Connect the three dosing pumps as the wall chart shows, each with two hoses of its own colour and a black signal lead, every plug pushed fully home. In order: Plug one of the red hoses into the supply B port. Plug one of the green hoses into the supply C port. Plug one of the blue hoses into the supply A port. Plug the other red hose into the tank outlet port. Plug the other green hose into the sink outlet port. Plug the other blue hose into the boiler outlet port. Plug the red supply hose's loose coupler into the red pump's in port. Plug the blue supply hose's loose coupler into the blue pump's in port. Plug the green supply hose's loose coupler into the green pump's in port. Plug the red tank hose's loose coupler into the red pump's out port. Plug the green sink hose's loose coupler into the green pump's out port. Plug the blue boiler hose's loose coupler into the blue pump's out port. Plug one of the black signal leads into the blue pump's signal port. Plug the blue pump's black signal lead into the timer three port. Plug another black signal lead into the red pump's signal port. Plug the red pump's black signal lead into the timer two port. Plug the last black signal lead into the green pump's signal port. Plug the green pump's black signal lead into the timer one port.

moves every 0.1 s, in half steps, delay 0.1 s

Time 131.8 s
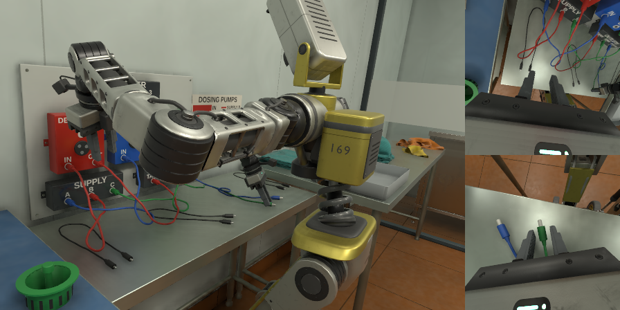C514 R547617534549587488476500403030e578555581 L436552427496592539554469578030e487528359

hold
hold
hold
R500498500
R500482500
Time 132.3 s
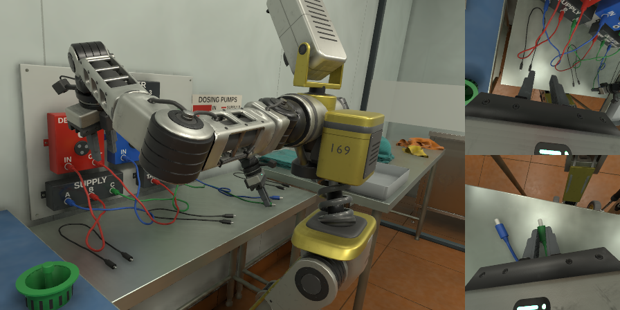C514 R547618534549587488476500403014e578555581 L436552427496592539554469578030e487528359

R500458500
R500428500
R498404500500502500500e495448517
R486388500500508500500e483424519
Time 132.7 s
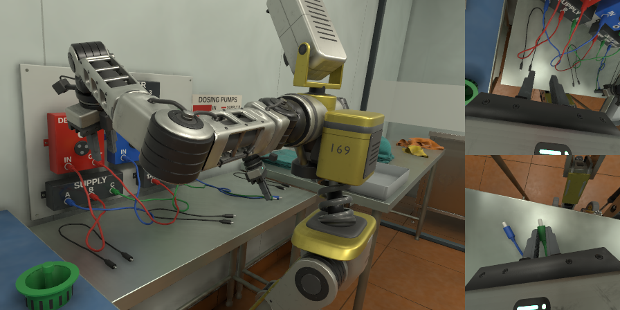C514 R547606534548587488476500403014e578548584 L436552427496592539554469578030e487528359

R471384499500516498500e474420515
R447402497500530498500e471440507
R422426495500544498500e463462498
R408448493498554498500e460478492
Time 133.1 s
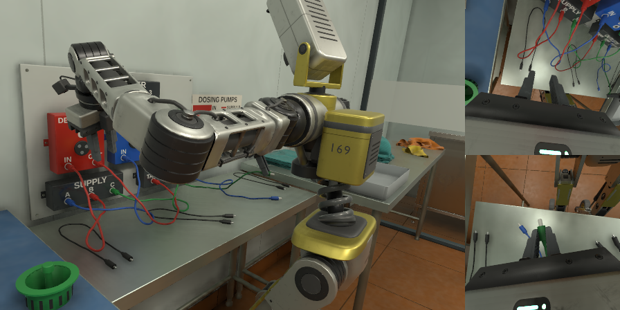C514 R541586534546587482464500407014e574537586 L436552427496592539554469578030e487528359

R406464494500560500500e468488493
R412472495500568500500e483490497
R420476495500576502500e498492500
R430480495500582502500e515492506
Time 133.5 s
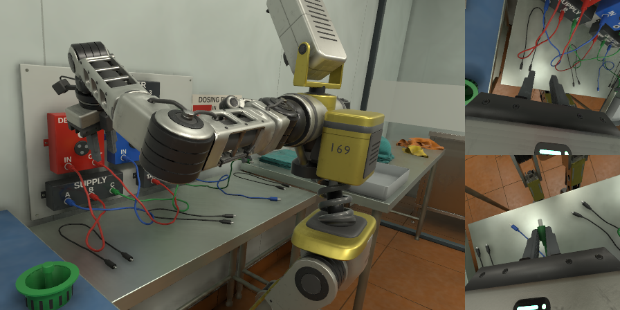C514 R521576533535586463427501432014e567533584 L436552427496592539554469578030e487528359

R440484496500584500500e521500507
R445484497500586500500
R445486499500588500500
R445486499500588502500
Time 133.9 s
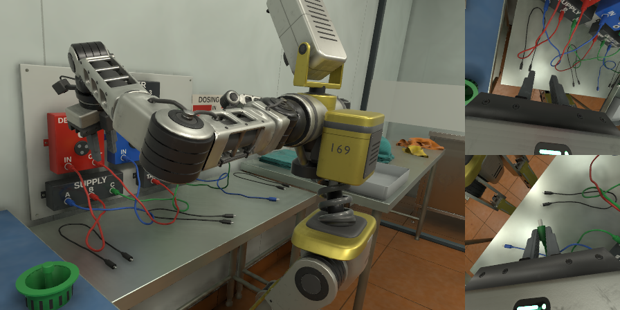C514 R507572532506587450401500488014e570533585 L436552427496592539554469578030e487528359

R447488499500588502500
R448492505500590500500
R451496508500590500500e500480500
R451500512500590500500e493478497 Le500506502
